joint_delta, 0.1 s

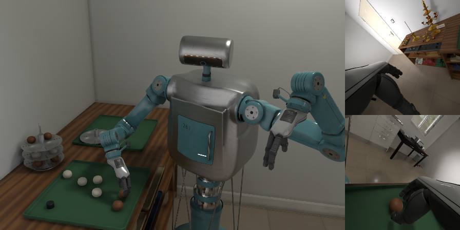R joints 29 34 -28 112 61 -78 -31, 433 -147 45, 0 0 -100, 34 94 0, 45, tips 15 17 125, 21 77 126, 4 77 126. L joints 24 82 38 119 91 -107 25, 358 440 402, 0 0 -100, -100 0 0, 96, tips 15 12 123, 21 -106 124, 4 -106 125. Torso joints 278. Base. Camera 1150 709 841, -71 -59 -38, -65 76 2

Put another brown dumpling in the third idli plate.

R488495493481490521482489t500506500i500495500m500495500 B500500500
